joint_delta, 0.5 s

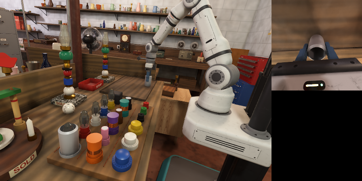R joints 27 27 113 0 40 -38, 488 -220 68, -1 1 -100, 18 -98 -1, 48. Torso joints 384. Camera 167 747 340, 37 -86 -35, -90 -42 9

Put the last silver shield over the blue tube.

R405430547501523594494
